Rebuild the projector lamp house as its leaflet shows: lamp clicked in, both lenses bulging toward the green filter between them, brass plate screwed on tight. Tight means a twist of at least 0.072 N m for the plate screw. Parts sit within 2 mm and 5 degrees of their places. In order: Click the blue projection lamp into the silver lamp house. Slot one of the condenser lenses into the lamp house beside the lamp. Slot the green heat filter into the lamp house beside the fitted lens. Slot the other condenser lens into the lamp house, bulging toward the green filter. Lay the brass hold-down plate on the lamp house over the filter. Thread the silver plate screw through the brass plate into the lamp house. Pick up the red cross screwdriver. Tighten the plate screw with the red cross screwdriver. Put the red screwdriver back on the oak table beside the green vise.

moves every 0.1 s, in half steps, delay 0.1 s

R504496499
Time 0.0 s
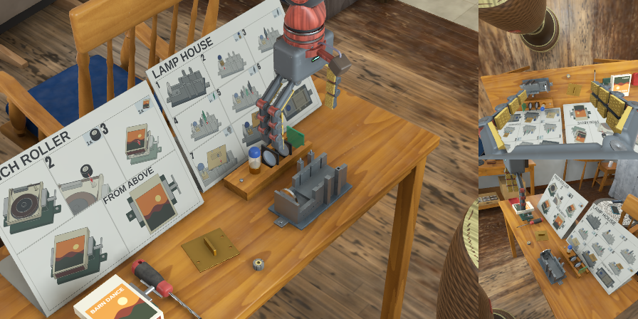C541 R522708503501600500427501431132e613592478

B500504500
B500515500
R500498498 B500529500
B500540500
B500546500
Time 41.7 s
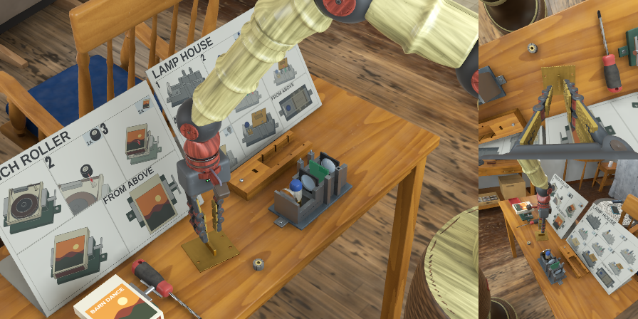C541 R477782515501600500414501449024e539630488

hold
hold
hold
hold
R501516496
R500536492500498500476
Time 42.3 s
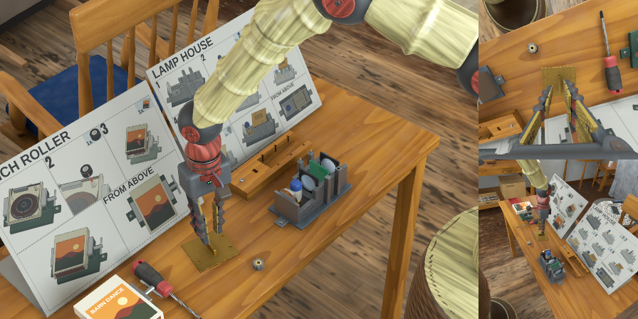C541 R477783515500600500414500449024e538631488

R503546493
R500538498
R502520500
R504506499
hold
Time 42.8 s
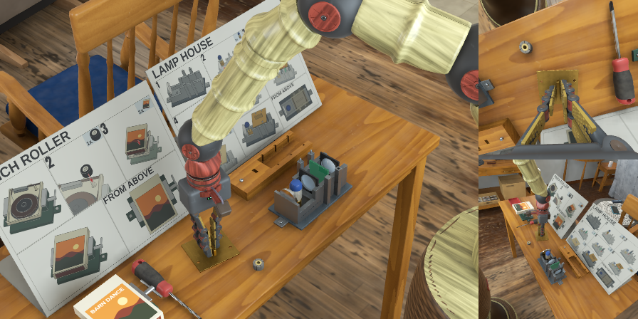C541 R477792514501600500414500448008e534637489

hold
hold
hold
R502472500
R502444500500498500500
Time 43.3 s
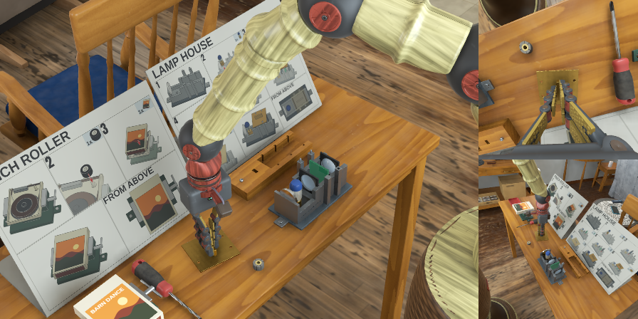C541 R477792513500600500414500448005e534637489

R502412500500480502500
R506396501500458500500
R516390509500440500500
R528400521500430498500
R556432538500428498500
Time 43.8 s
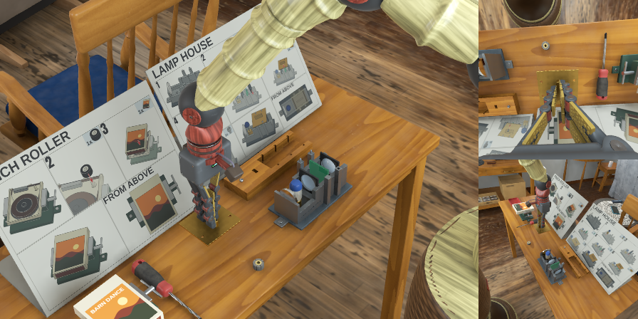C541 R479770514499600500435500424005e544624485

R577460555502430500500
R591486562502434500500
R593492564502436500500
R595496564502438498500
R595496564502438498500
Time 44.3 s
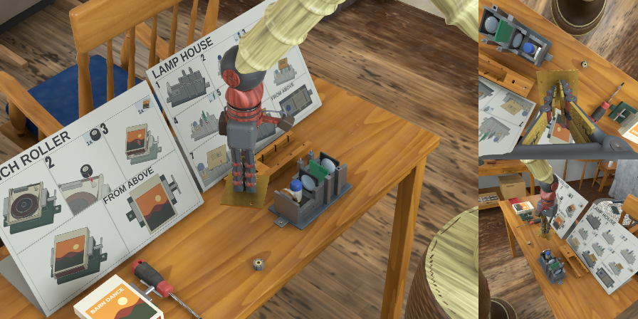C541 R498763529499600499489499401005e557616489

R593496564502438498500
R594498566502438498500
R594496566502440500500
R595498564502440500500
R591498562504440499500
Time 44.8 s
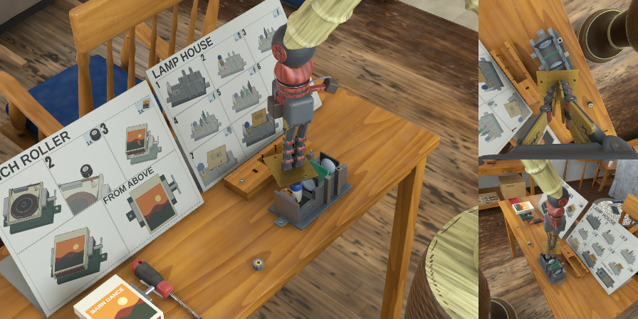C541 R522763545499600499542499409005e569613497

R582504556504444497500
R554520537502456498500
R525534516502470498500
R505528503
R500508498502496500500
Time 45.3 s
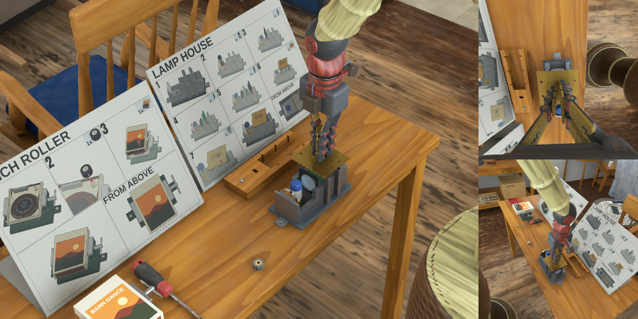C541 R535768555500600499573499432005e575615504

hold
hold
R502500500
R502506500
R502508500
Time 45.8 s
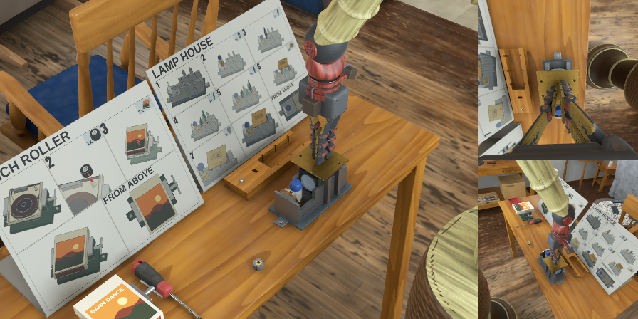C541 R535769554500600500573500432005e574615504

R502506498
R504506497
R504506497
R502502498498500498500
R502498498498500498500
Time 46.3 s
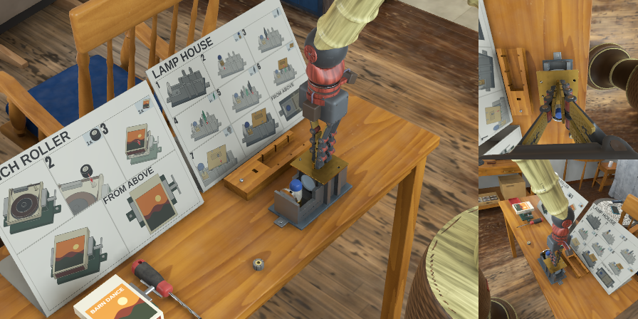C541 R535771554500600500573500432005e574617505

hold
hold
R504498497500500500510
hold
hold
hold
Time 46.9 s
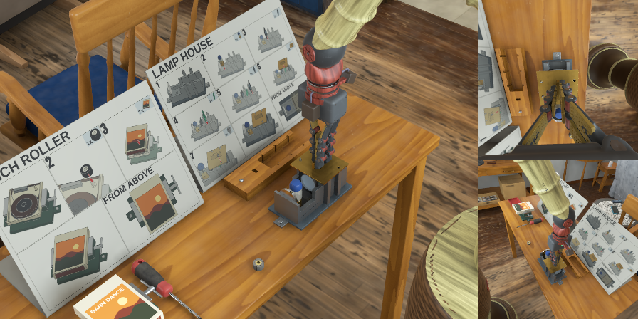C541 R535771554501600499573499432005e573617506

hold
hold
hold
hold
R500472500500496502500
R494448499500490502500
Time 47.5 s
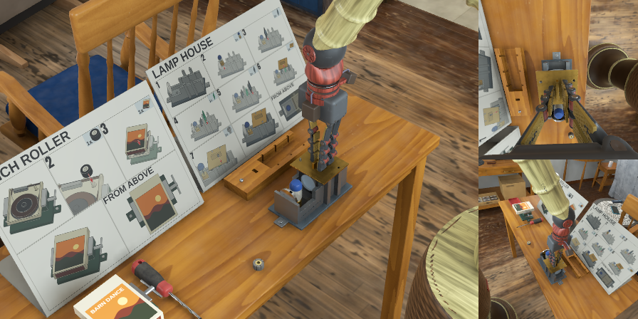C541 R535771554501600499573499432016e573617506

R460446501502476500500
R423468502500460498500
R393488506500452500500
R387498507500452500500
R389498505500454502500
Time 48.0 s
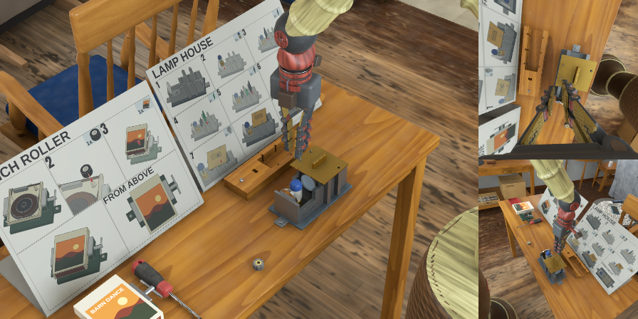C541 R519763555501600499590499456016e569616503

R393498504500454502500
R405516504500452502500
R421540503500450502500
R454566503501452504500
R482578503501458504500
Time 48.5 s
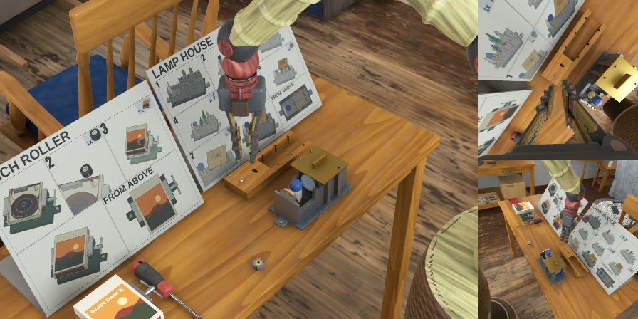C541 R494769556502600499600498497016e553626506

R502574502501470504500
R506556499500482502500
R504530499500492502500
hold
hold
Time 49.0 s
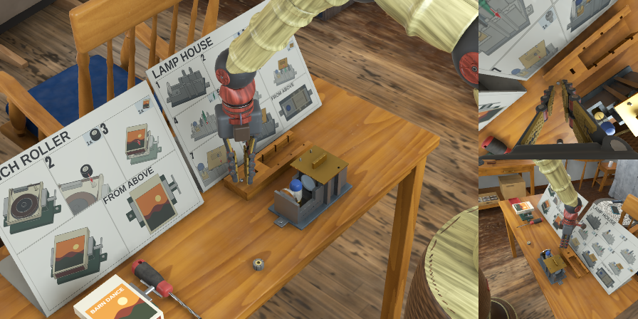C541 R493784556501600499599499517016e547636510

hold
hold
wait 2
R502496502
Re491500508
hold
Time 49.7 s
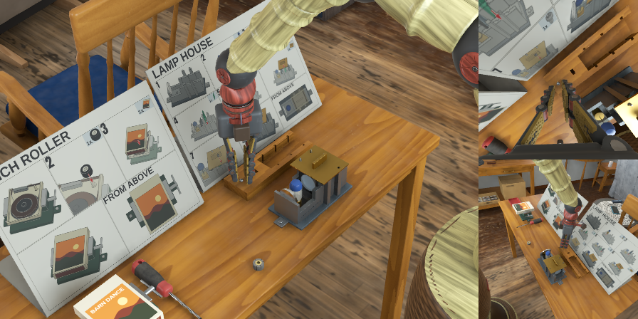C541 R493784556500600499599500517016e547636510

hold
hold
R504498499500512500500
R502500500500528500500
R500502500500542500500
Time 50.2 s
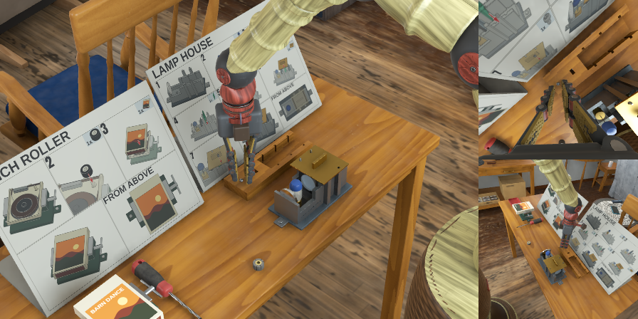C541 R493784556500600500599500511016e547636511

R500504502500548500500
R500506502500548502500
R500506502500546502500
R500508500500536500500
R500512500500524500484
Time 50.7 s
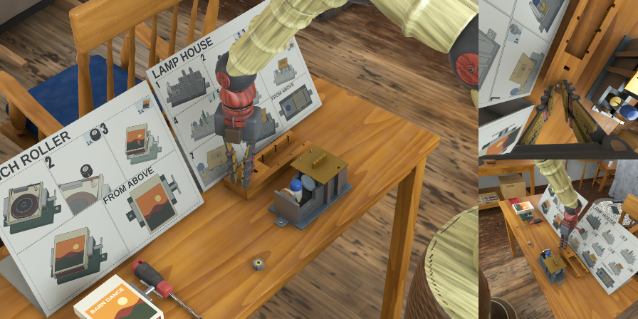C541 R492786557500600500596500471016e546637511

R502510500500512500500
hold
hold
hold
hold
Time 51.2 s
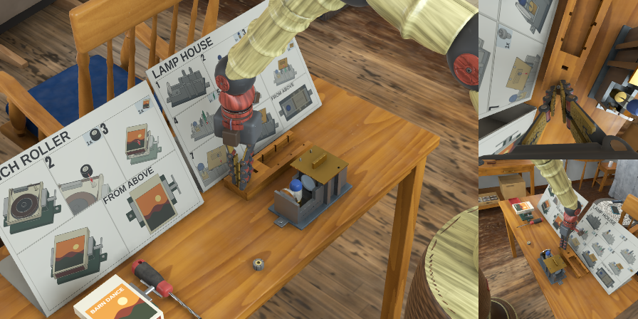C541 R492788557500600500593500464008e545639512

hold
hold
hold
hold
R502470500500496500500
R502440500500490500500
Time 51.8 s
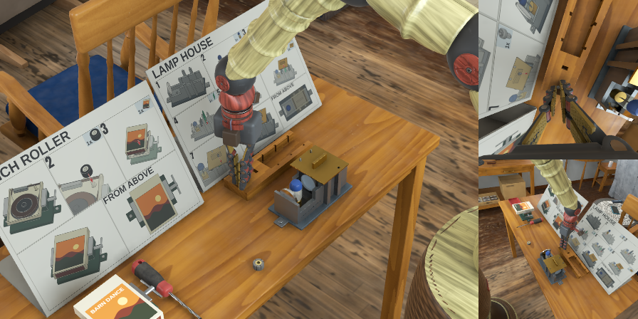C541 R492788557500600500593500464007e545639512

R504404499500480500500
R516392497500470500500
R544400494500462500500
R577426490500458498500
R603460487500460498500
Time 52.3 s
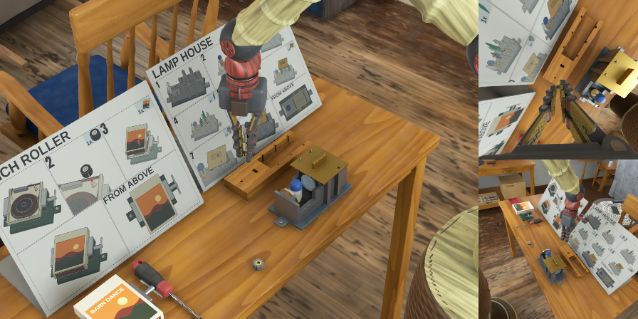C541 R497766556500600501599500487007e554625506

R615484486498464498500
R621498483498466498500
R621500485500466498500
R621498485502466498500
R619500484502466498500
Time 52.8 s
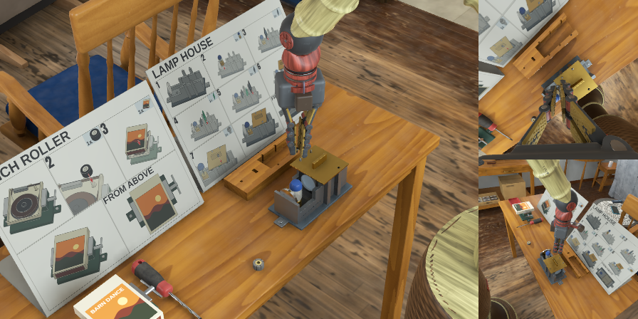C541 R526762553499600500598501519007e571614501

R605508484500468498500
R583522488500472498500
R548534495500480498500
R518536499500490498500
R502524498
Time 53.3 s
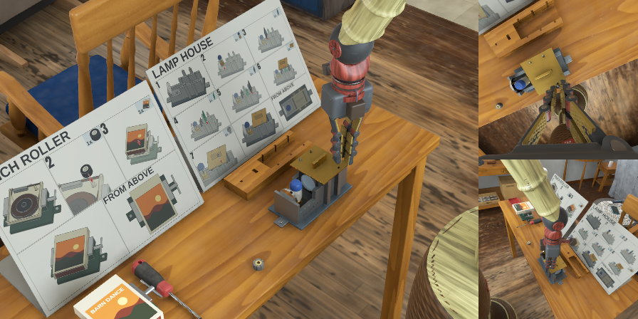C541 R546768550499600499591501541007e581611501

hold
R502498498502500500500
hold
hold
hold
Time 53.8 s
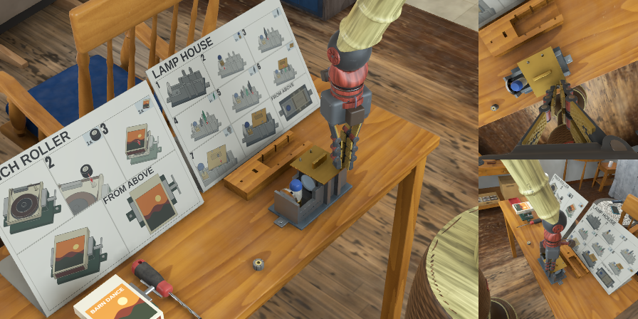C541 R546770550500600500591500542007e579613502

hold
hold
R500496498
hold
hold
hold
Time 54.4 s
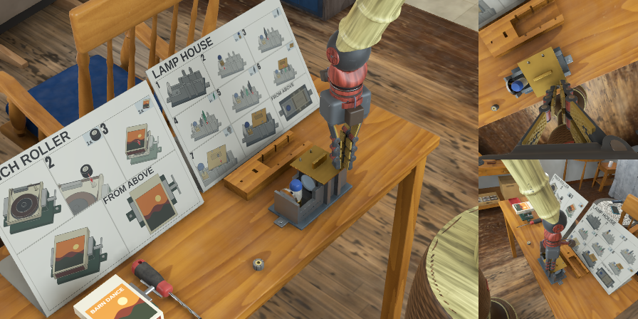C541 R546770550500600500591500542007e579613502

R502504500e492504512
R502508498
R502510498
R500510498500498502500
hold
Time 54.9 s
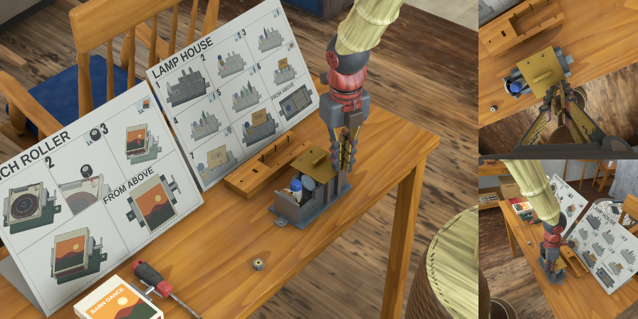C541 R546772550500600500591500542007e578613504

hold
hold
R498504498500548500500
R496504499500594500500
R494504499498618500500
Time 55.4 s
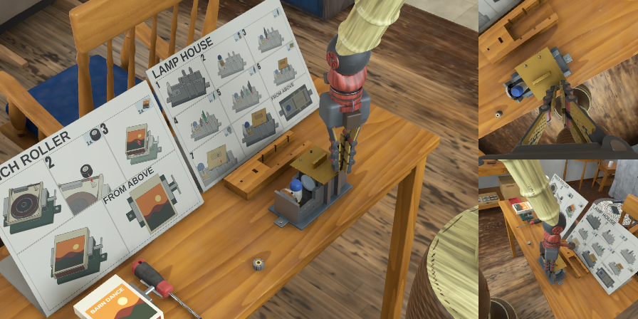C541 R545772549500600500597500522007e578614504

R494504501498620502500
R494504501500622502500
R494504503500622502500
R495504505498622502500
R497504505499622504500
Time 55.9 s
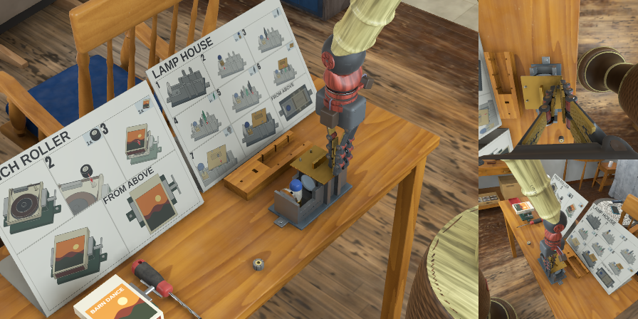C541 R544772550501600500567500426007e577614504

R499504506500620502500
R499504506500620502500
R501504508500622502500
R503504507500622502500
R503504507500622502500
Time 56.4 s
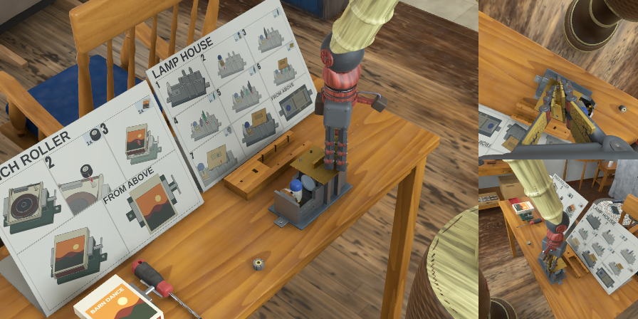C541 R544772552501600500468500405007e577615505

R505504505500622502500
R507504505500622502500
R507504503502622502500
R509504502502622502500
R508504500500620502500
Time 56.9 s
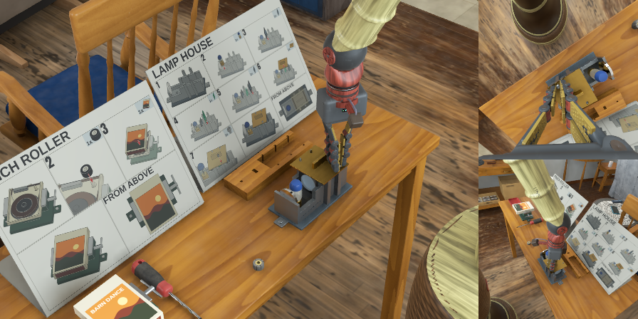C541 R545772553500600500402500482007e577615506

R508504499500620502500
R507504497500622500500
R507504497500622500500
R507504495500622500500
R505504493500622502500
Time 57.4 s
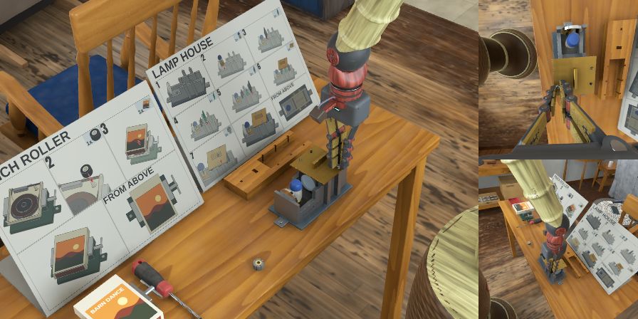C541 R546772552500600500436500577007e578615505

R505504493500622502500
R503504493500622500500
R500504492498622500500
R499504492498622500500
R499502494500614502500
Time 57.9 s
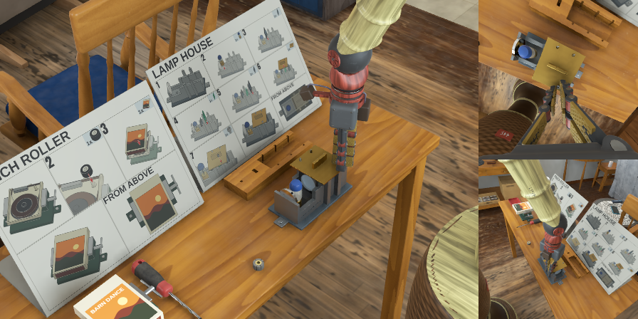C541 R547772550500600500537500593007e578614504

R499502496500574500500
hold
hold
hold
R502500500500502500510
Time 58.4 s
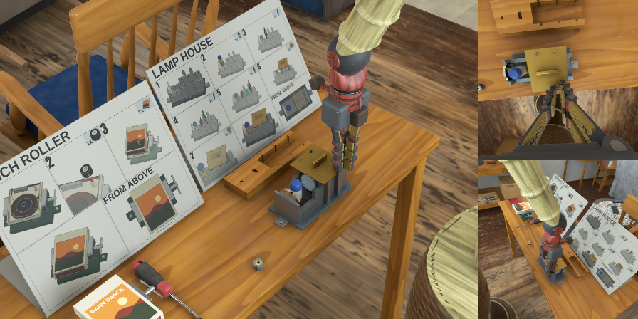C541 R546772550500600500572500569007e578614504

R502498500500502500509
hold
hold
hold
hold
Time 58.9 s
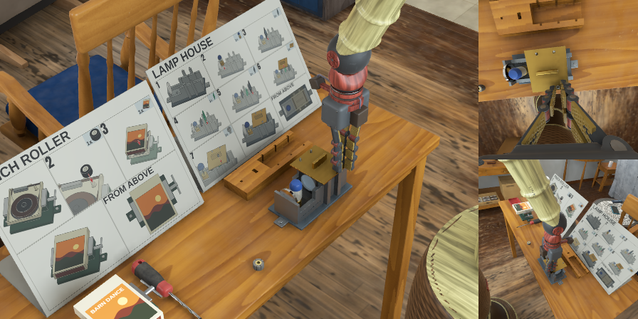C541 R546772550500600500573500569014e578614504

hold
hold
R502496498500500500497
hold
hold
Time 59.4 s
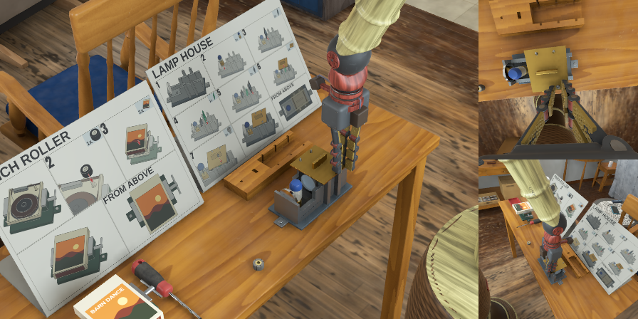C541 R546772550500600500573500569014e578614504

hold
R502480500500490502540
R500464500500478500540
R500450498500456500540
R497452494500438498540
R484456491500420498536
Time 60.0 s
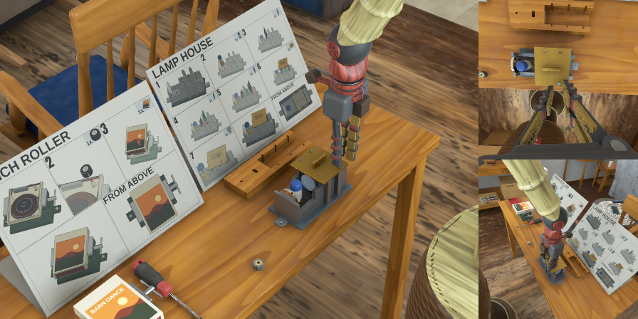C541 R546765550500600500556500583024e580611500

R470464483500408498500
R454478474500406498500
R445490470500406498500
R436498463500400498500
R430498462500394498500
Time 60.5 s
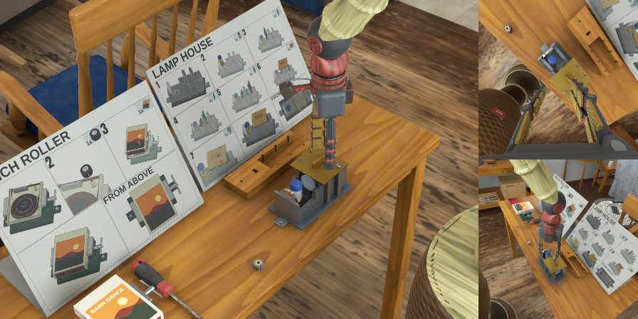C541 R536760544502600501479500598056e579608495

R428496461502390498500
R428496461502388500500
R428496461500388500500
R428496461500388500500
R428498461500388500500
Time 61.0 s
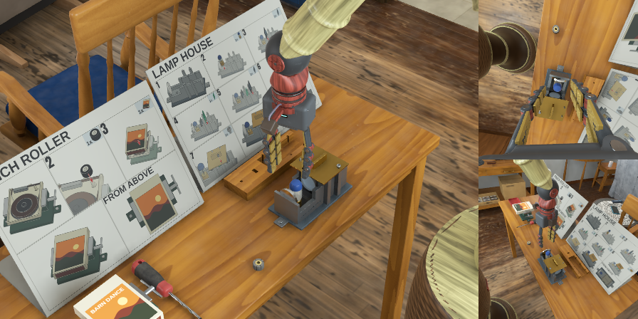C541 R516759534502600504407501536056e569609490

R428498461500388502500
R428496461500390502500
R428496461502390502500
R428498461503388504500
R428496461501388504500
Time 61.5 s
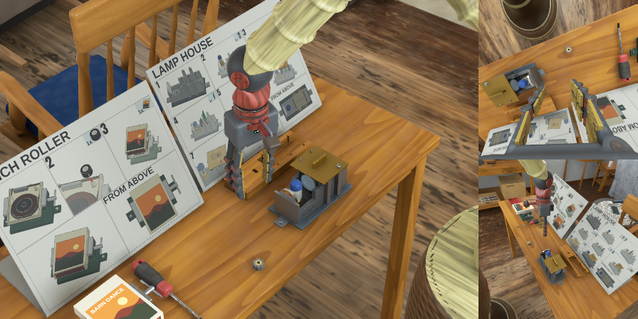C541 R495760523498600505425501434056e559612485

R428496463500388502500
R428496461500388502500
R428498461501388504500
R428496461499388504500
R429496460498388502500
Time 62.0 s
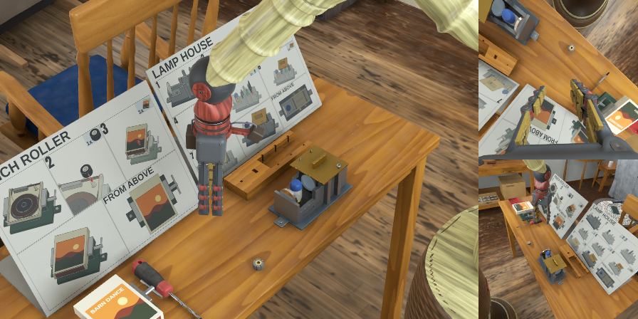C541 R478760514494600500505501400056e552616483

R428496461498388502500
R428496461499388504500
R429496460499388504500
R434496462498394502500
R440498464498400502500
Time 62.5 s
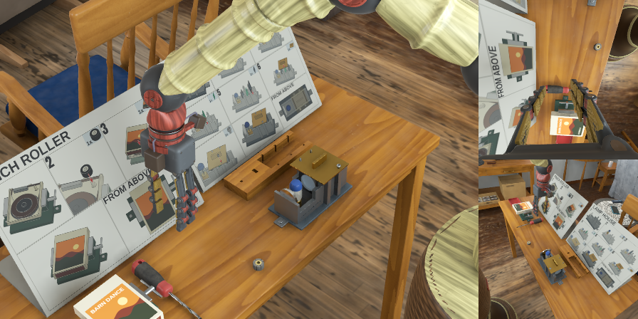C541 R459760504497600493586499449056e541623481

R445504470498402502500
R457514476498402502500
R470530483498404502500
R484544491498408502500
R495552495498416500500
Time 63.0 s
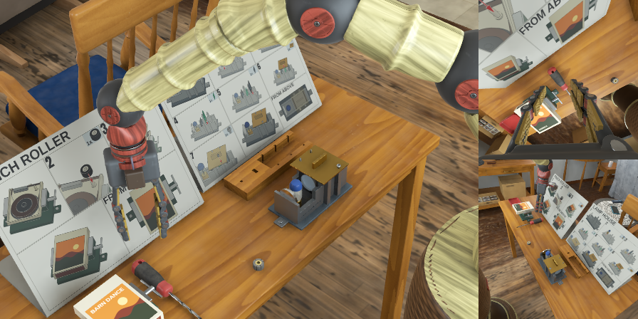C541 R447764497504600491594500533056e529633480

R500548498500430500500
R504540499500452502500
R504534499500472502500
R504518501500488502500
hold
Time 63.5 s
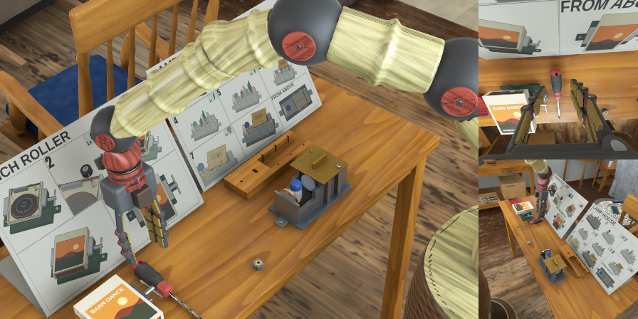C541 R447776497508599493569500572056e523642480

hold
hold
R502496500500500500500
hold
R501506496495500497500
R499522492488500488500
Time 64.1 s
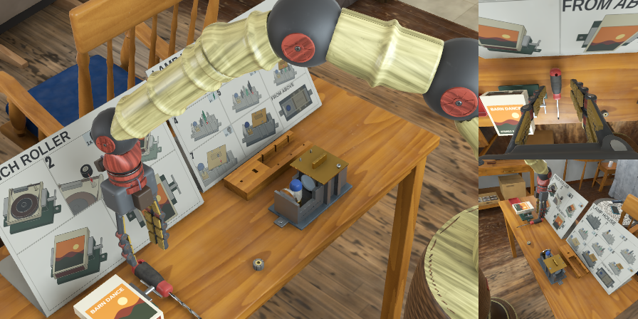C541 R447777497508599493569500572056e523643480

R499540492487500486500
R497554494492500491500
R501552496495500497471
R504544497
R504528501500500502500
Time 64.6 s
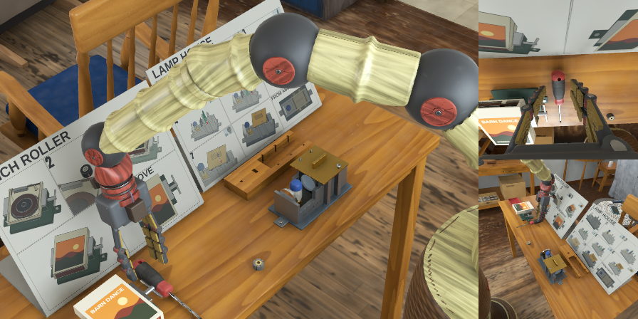C541 R446787495516598485569500572056e516655483

R504512499
hold
hold
hold
hold
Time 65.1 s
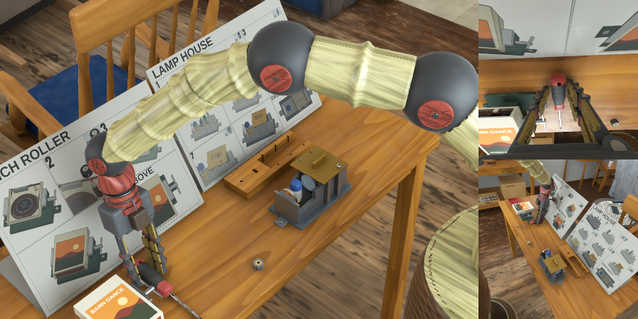C541 R446791495515598486569500572037e516657483

hold
hold
R502496502500500500494
hold
hold
R504494499
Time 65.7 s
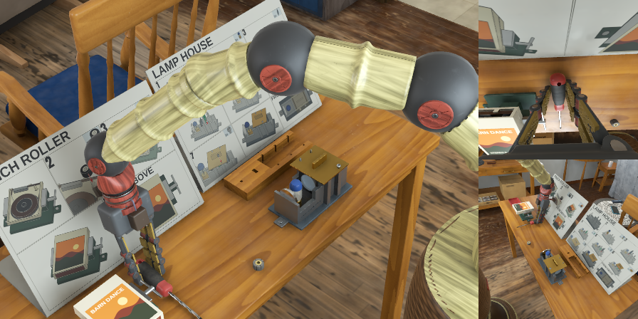C541 R446792496515598486569500572033e515658483

hold
hold
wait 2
R508460500510502510500
R513420502520504521500
R513382506530506531500
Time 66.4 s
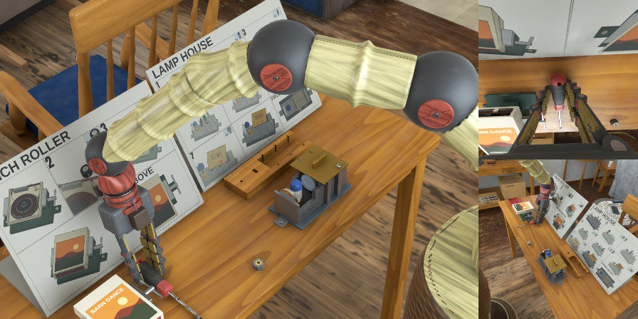C541 R446790496514598487569500572033e517655482

R516378511535510532500
R513392514537510534500
R510412510539508533500
R508436511538506531500
R504446511538508529500
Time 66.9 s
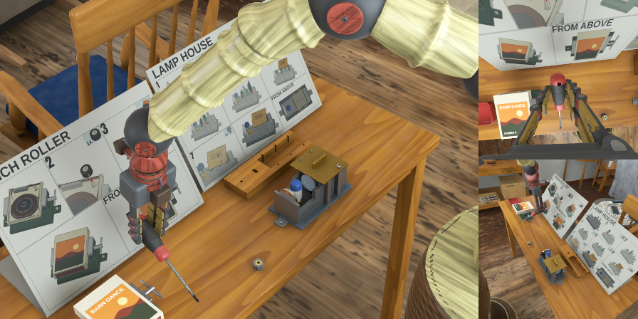C541 R449763498483597517574501567033e538625471

R505454513536508528500
R504458511536508528500
R506462509538508529500
R507466507541508533500
R507470505543510533500
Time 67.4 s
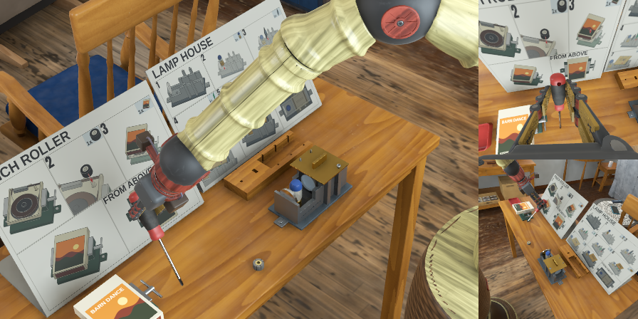C541 R450752501462580547578500563033e552624461

R506476501545510532500
R507488493545510532500
R513504481542508531500
R520518474537506526500
R523528469530506521500
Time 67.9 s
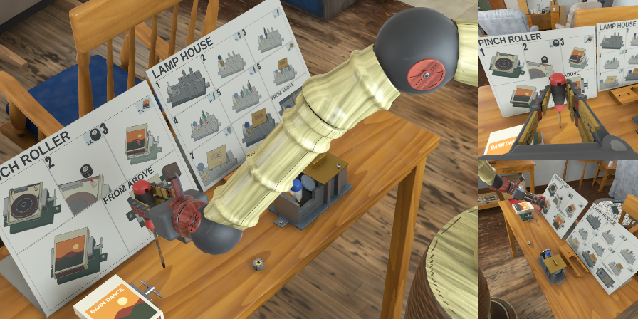C541 R451749500449545574582500557032e555638452

R520530474521504516500
R514528485512502508500
R509520494500500500500
R507506495489500494500
R510500490479500488500
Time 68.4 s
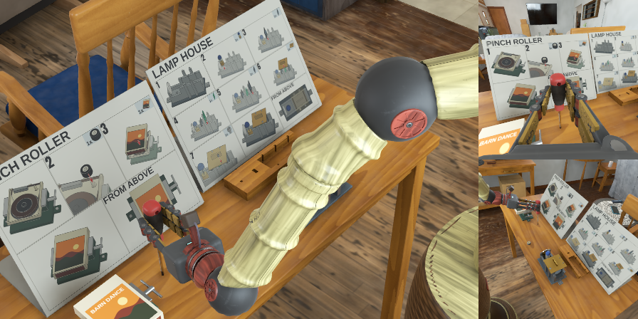C541 R455756494447528580584500555032e550650447

R514500487475500484500
R514502487474500480500
R512502488472500479500
R510502486468500480500
R512504488465500478500
